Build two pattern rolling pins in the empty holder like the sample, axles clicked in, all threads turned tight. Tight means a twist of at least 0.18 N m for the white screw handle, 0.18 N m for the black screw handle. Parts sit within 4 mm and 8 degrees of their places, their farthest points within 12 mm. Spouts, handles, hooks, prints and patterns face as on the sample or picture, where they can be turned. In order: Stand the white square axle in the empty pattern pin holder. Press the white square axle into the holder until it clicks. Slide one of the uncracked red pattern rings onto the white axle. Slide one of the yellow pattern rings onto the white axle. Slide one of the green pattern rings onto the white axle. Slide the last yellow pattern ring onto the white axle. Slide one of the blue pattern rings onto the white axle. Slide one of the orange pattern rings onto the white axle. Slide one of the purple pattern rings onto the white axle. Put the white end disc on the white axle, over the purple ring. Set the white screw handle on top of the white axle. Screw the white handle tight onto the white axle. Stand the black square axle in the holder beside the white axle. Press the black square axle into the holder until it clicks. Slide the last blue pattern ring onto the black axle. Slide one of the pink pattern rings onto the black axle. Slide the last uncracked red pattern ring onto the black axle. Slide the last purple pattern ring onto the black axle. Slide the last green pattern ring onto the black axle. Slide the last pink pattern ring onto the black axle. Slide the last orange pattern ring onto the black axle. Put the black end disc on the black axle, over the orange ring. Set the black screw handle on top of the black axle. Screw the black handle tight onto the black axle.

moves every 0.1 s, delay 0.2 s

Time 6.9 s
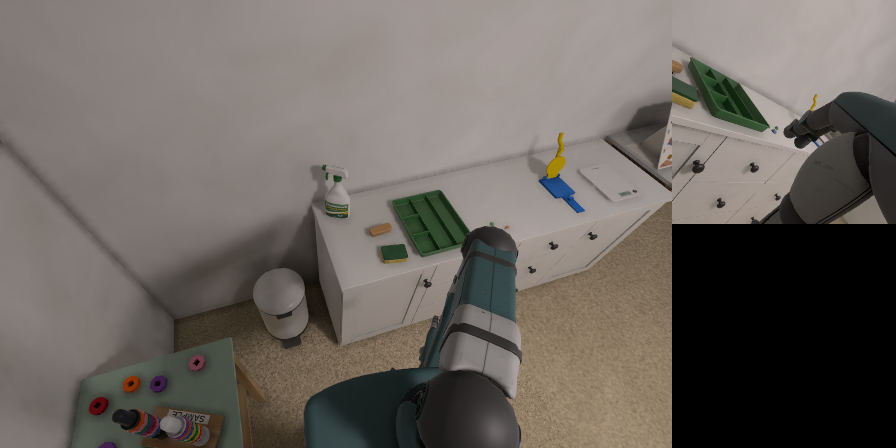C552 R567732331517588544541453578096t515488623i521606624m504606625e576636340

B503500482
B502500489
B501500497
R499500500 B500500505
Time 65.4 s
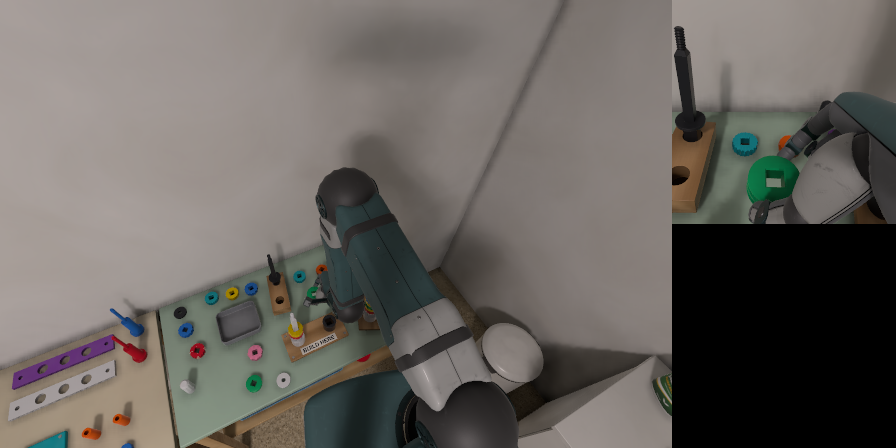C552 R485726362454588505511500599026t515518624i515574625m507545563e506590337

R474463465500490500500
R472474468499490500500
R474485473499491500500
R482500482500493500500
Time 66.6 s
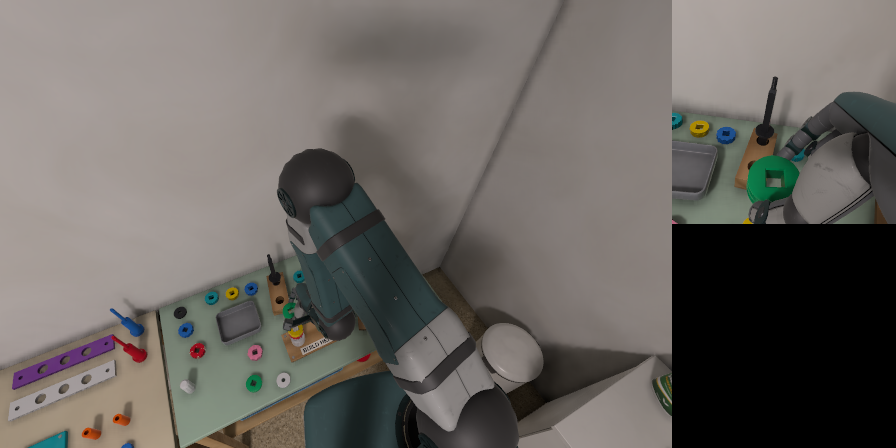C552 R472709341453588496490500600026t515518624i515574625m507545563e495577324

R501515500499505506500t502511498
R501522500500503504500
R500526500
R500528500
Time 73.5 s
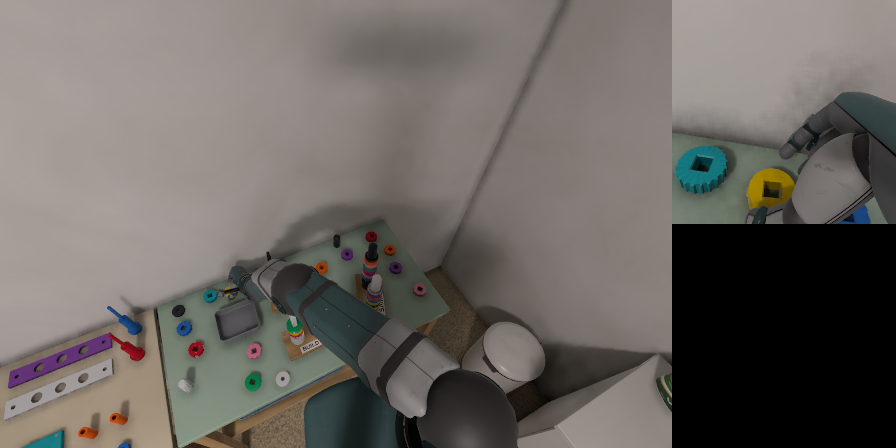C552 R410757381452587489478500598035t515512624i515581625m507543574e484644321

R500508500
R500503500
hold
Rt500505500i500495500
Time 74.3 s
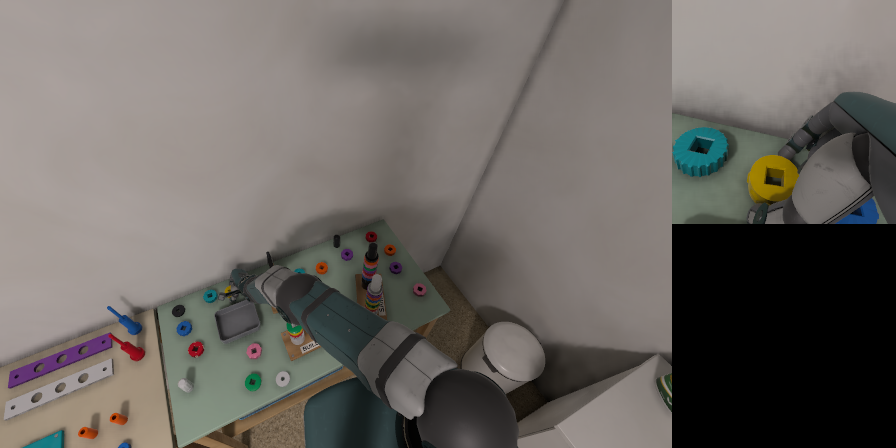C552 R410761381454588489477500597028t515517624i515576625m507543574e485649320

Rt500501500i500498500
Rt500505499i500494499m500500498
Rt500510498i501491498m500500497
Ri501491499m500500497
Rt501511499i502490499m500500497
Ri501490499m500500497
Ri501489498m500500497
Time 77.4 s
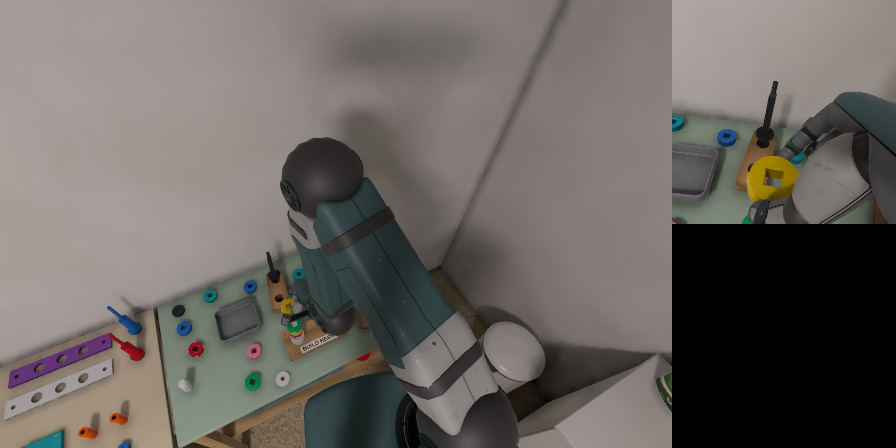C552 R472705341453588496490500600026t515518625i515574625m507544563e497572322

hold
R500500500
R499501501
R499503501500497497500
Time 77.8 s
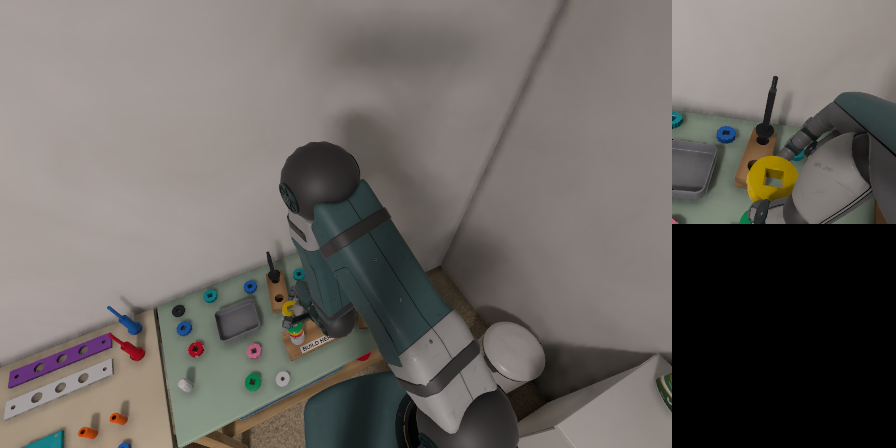C552 R472705341453588495490500600026t515518625i515574625m507544563e497573323

R499506501501494494500
R499514501500495495500
R499522501500498497500
R500526500500499499500
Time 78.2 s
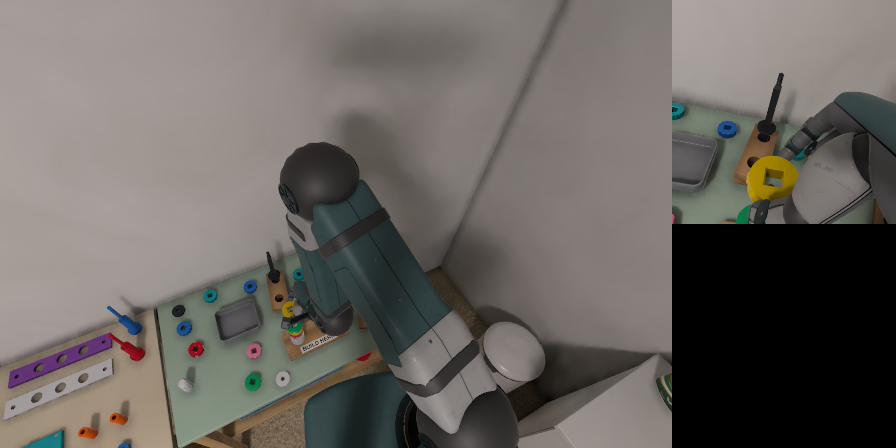C552 R471709341459591493484500599026t515518625i515574625m507544563e496575323

R500527500
R500529500
R500530500
R500525500
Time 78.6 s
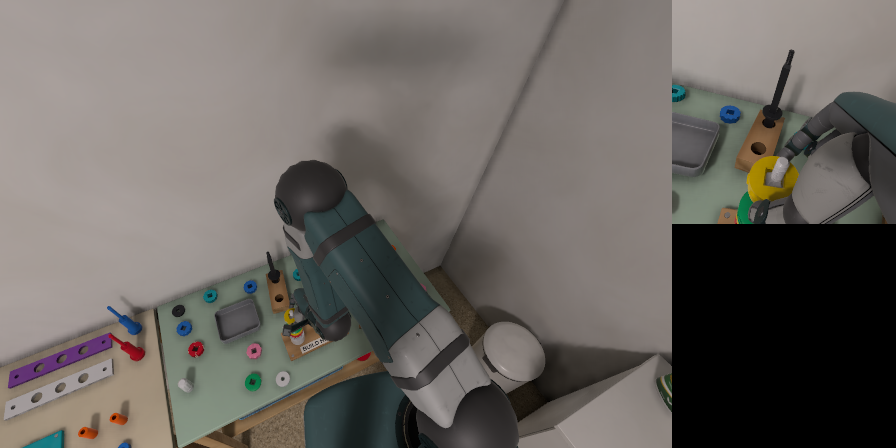C552 R471721341460591493484500599026t515518625i515574625m507544563e492587328

R501517500t501508499i501493499
R501508500t500503500i500498500
Rt500499500i500501500
Rt500497500i500503500
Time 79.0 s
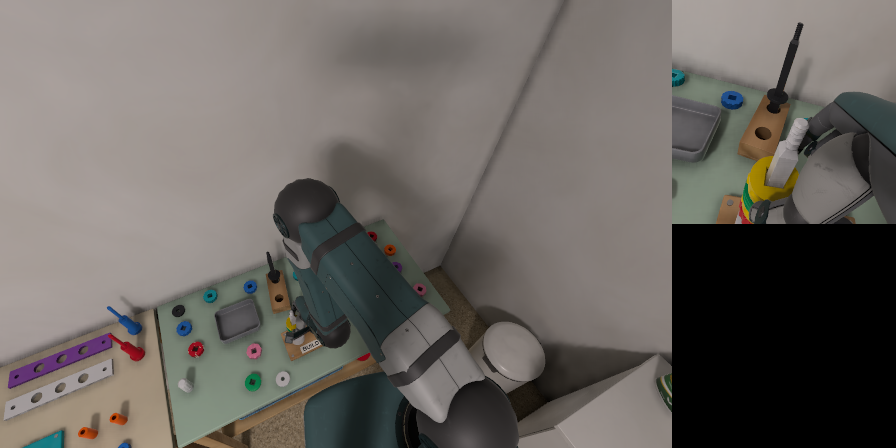C552 R471729341460591493484500599026t515518625i515574625m507544563e491596330

Rt500495500i500505500
Rt501494500i500506500m500499505
Rt501496500i500504500m500500506
R500500500m500500506
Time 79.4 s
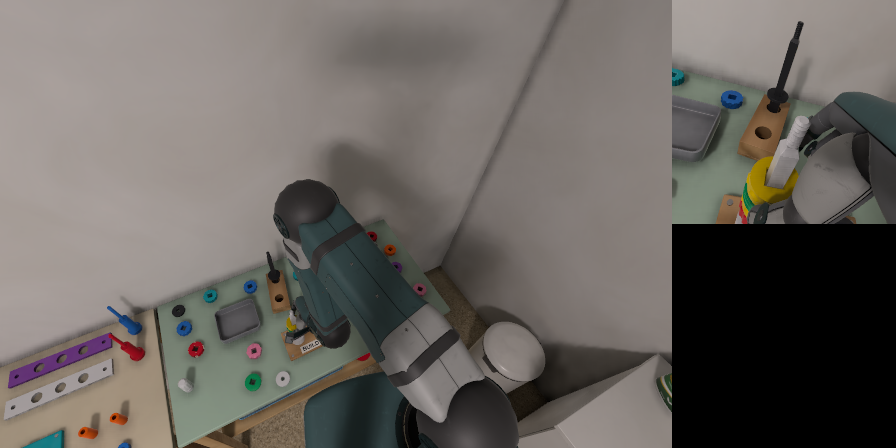C552 R472729341460591493484500599034t515513625i515579625m507544564e491596330

Rt500500499m500500506
Rt500501500m500499505
hold
hold
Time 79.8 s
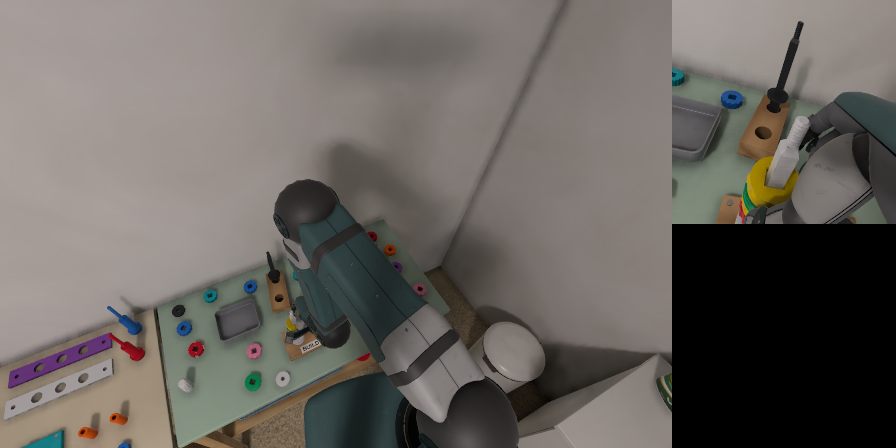C552 R471729341460591493484500599035t515512624i515581625m507543572e491596330

R500493500
R500485500
R500473500
R500465500
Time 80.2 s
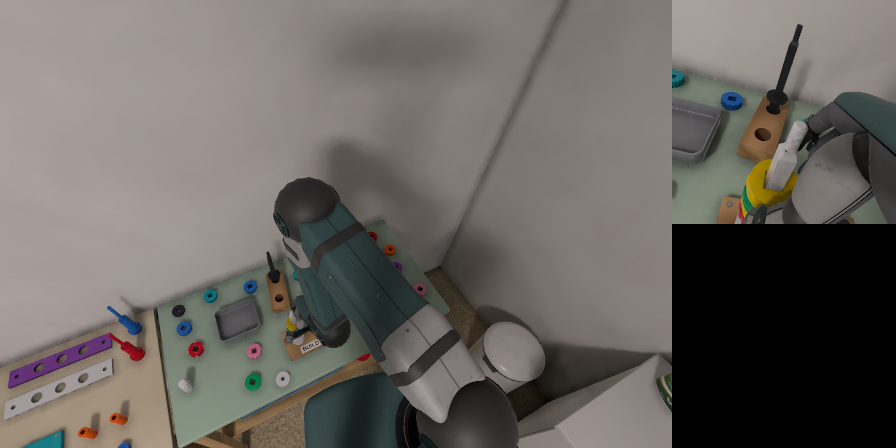C552 R471726341460591493484500599035t515513625i515581625m507543574e491592329

R500467500
R499473501
R495477505
R488479511500499500500
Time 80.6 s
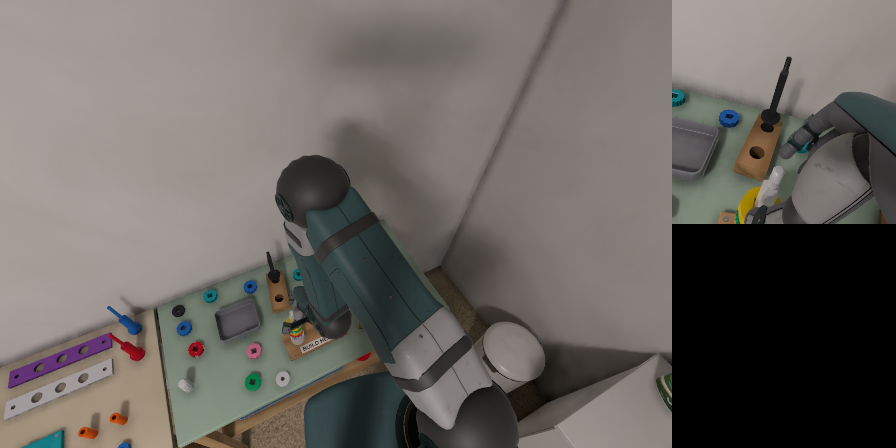C552 R471712342460591493484500599035t515513625i515581625m507543574e495578325

R477487522500498500500
R468495532500498499500
R462499538500498499500
R461499540500498499500
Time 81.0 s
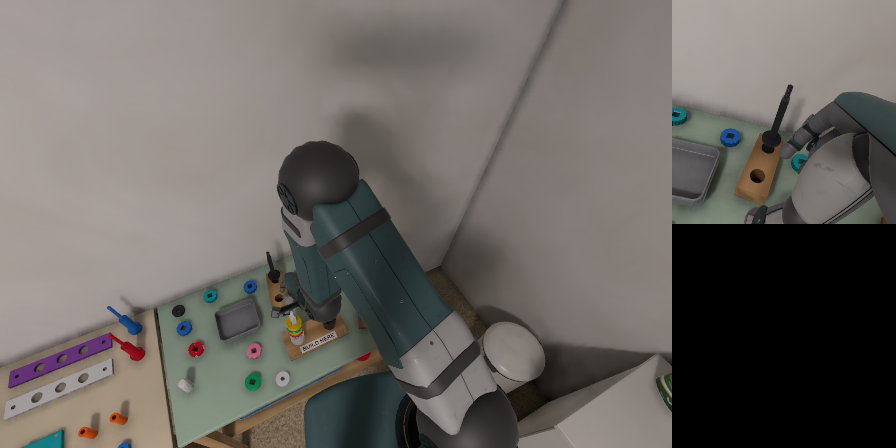C552 R462706351461592492482500598035t515513625i515581625m507543574e496572321

R461499540501498499500
R461500540501498499500
R461503540501498499500
R462508539
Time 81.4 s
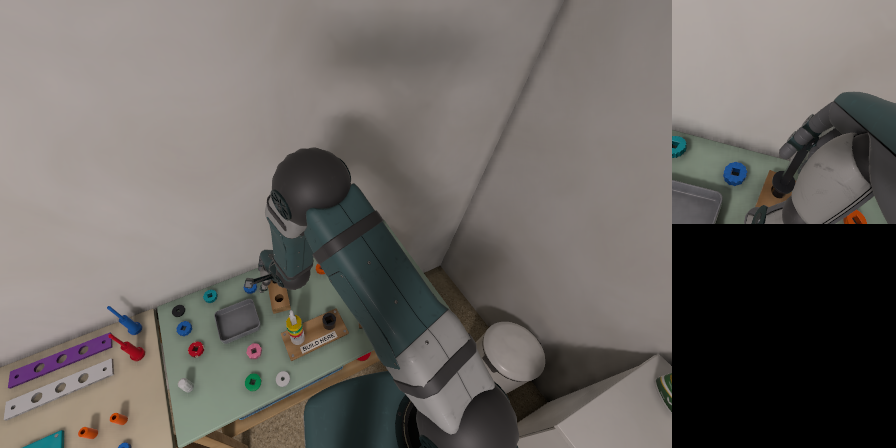C552 R444706368462592491478501598035t515513625i515581625m507543574e493576322

R466520535501499500500
R472532530501499500500
R481544521
R490552512
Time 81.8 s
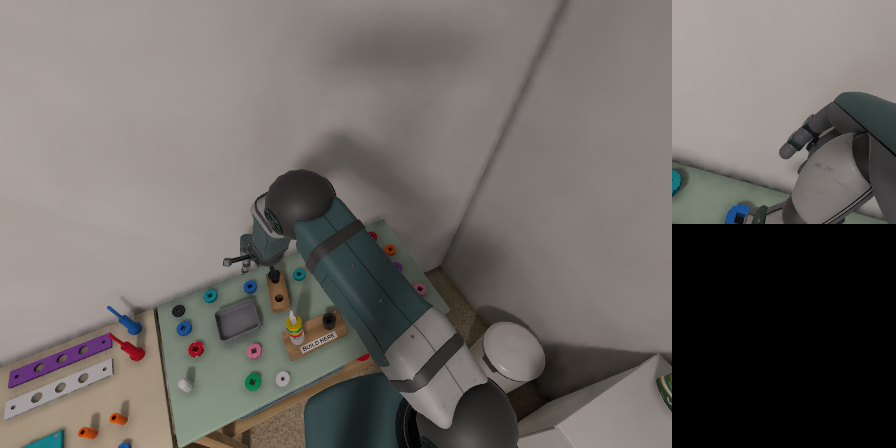C552 R429714383464593490476501597035t515513625i515581625m507543574e488592326

R497556505501500500500
R501557502
R502554500
R502547500
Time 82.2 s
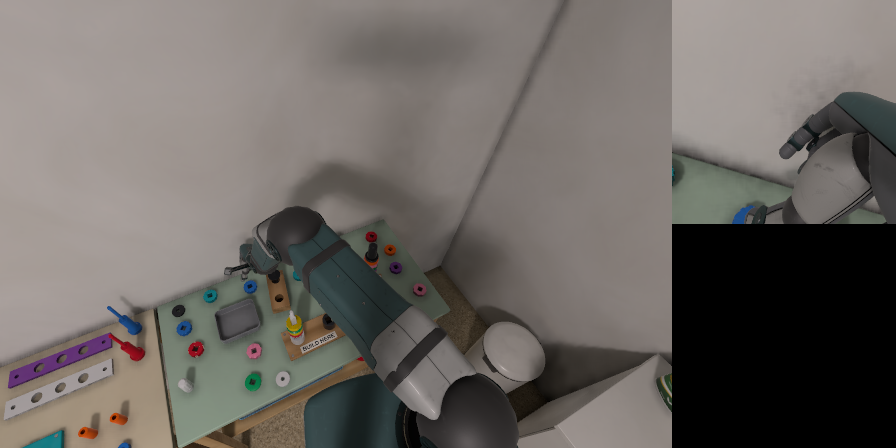C552 R425738386464593490475501597035t515513625i515581625m507543574e485616329

R502534499
R502521499
R502510500
hold
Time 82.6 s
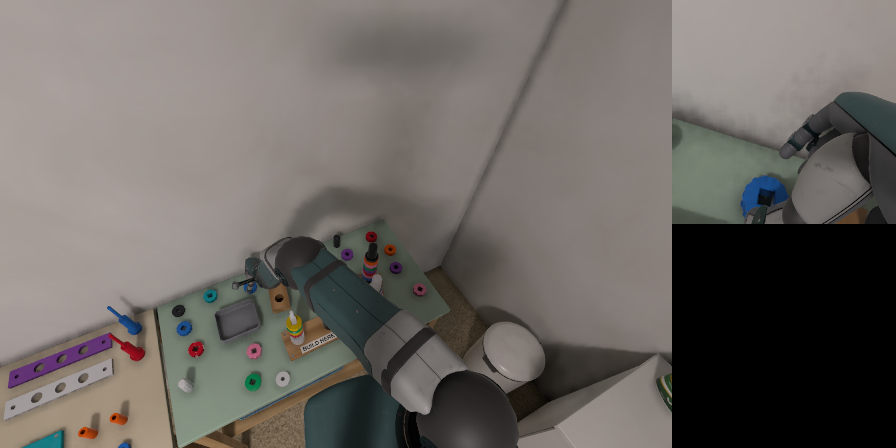C552 R426753386464593490475500597035t515513625i515581625m507543574e486632328

R501500500500500500500
hold
R500501500
R501507500500502502500
R502512500499504503500
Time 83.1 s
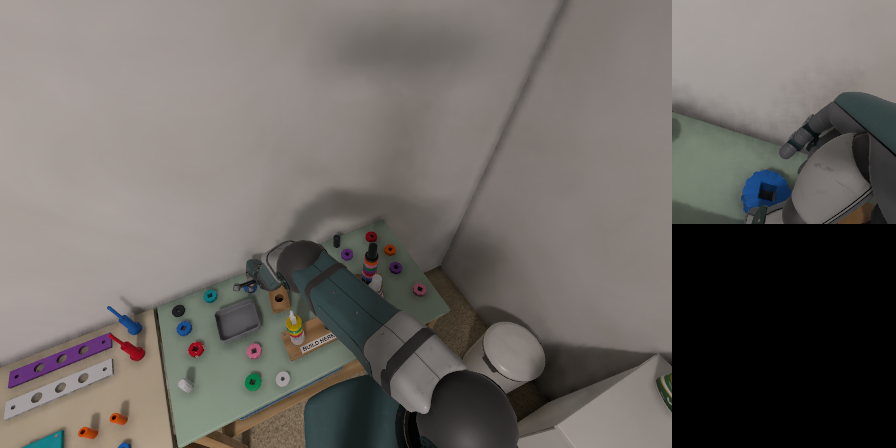C552 R426754386464593491475500597035t515513625i515581625m507543574e487633328

R501515500
R501514499500501501500
R500508499
R500502500
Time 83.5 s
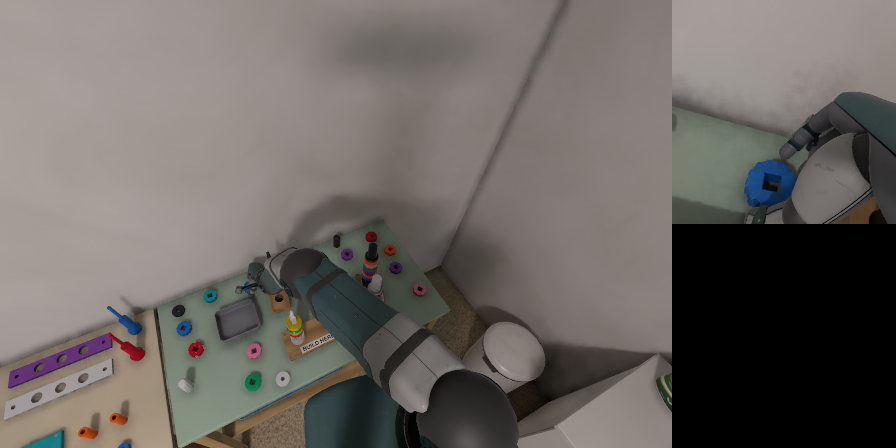C552 R426760386461591491479500598035t515513625i515581625m507543574e488639327

hold
Rt500504500i500495500
hold
Rt500504500i500495500
Rt500504500i500495500
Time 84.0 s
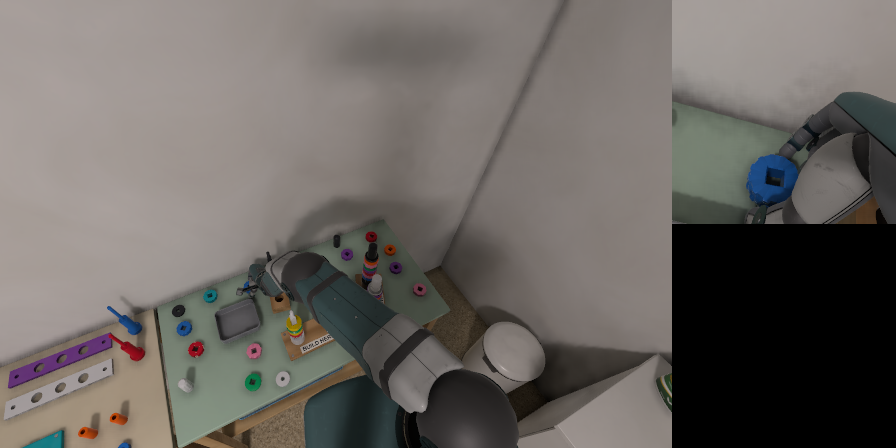C552 R426761386460591491479500598032t515514625i515579625m507543574e488640327

Rt500504500
Rt500500499i500499500
Rt500504499i501496499
Rt500508499i501492499m500500497
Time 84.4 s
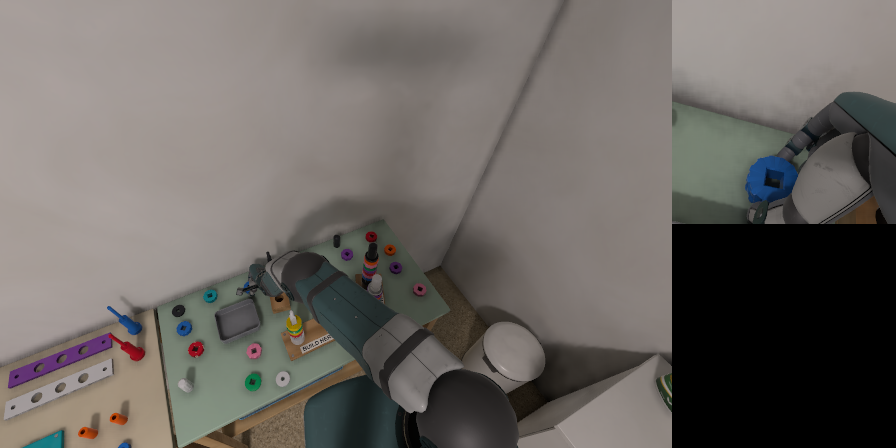C552 R426761386460591491479500598027t515517625i515575626m507543574e488640327

Rt500511498i501490498
Rm500500497
Rt501511498i501489498m500500497
Rt501511499m500500497
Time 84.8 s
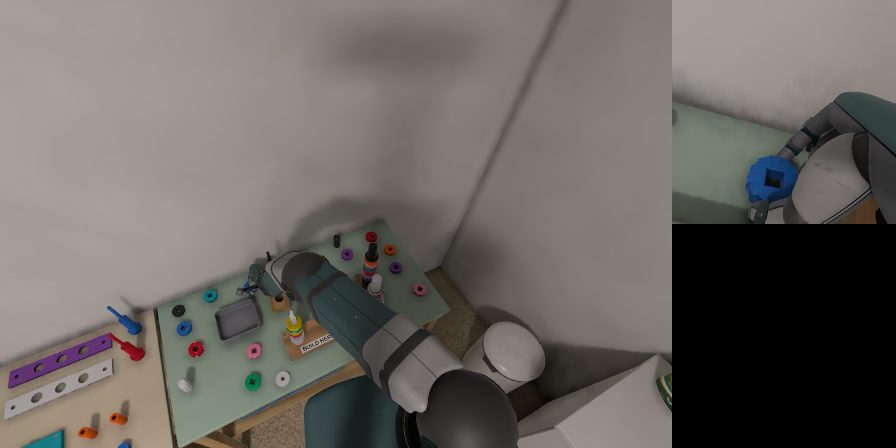C552 R426761386460591491479500598025t515518624i515574625m507543570e488640327

Rm500500497
R500499500m500500497
R500494500
R500486500m500500497
R500472500
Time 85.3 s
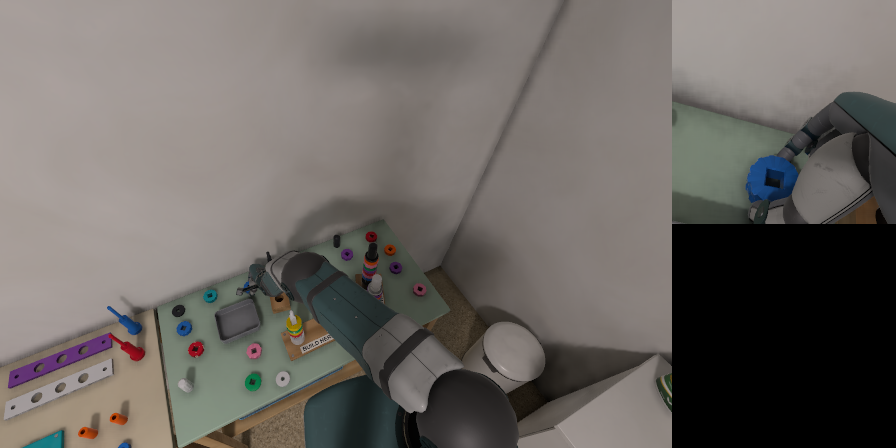C552 R426760386460591491479500598025t515518624i515574625m507543566e488639327

R501460500
R500450500m500501499
R500446499
R503445496
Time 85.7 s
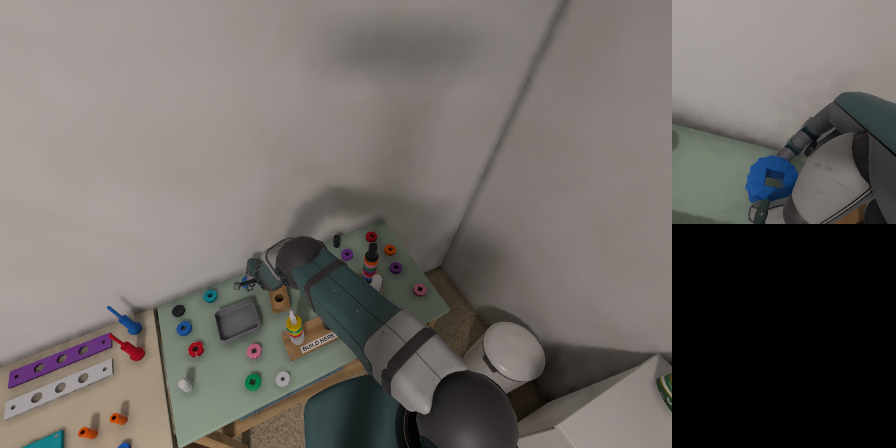C552 R426746386460591492479500598025t515518624i515574625m507543564e486621329

R508447492m500501499
R516453483
R525461474
R531471467499501500500
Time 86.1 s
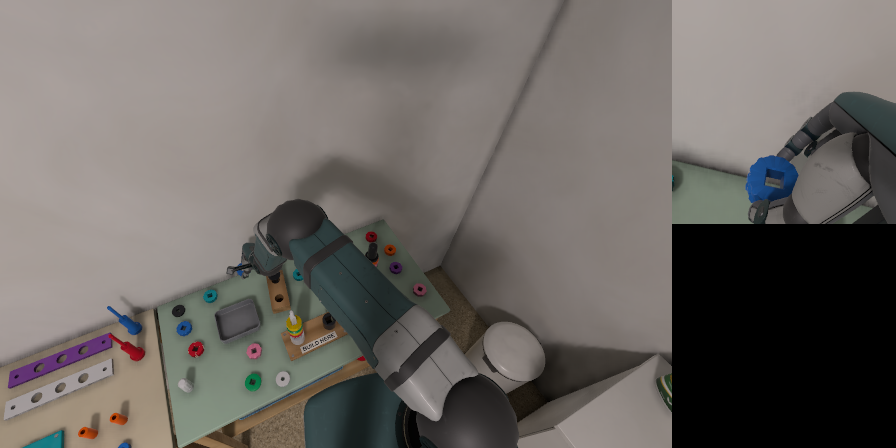C552 R429723384460591492479499598026t515518624i515574625m507545563e488596328

R535480463
R537484461
R537484461500501500500
R537484461
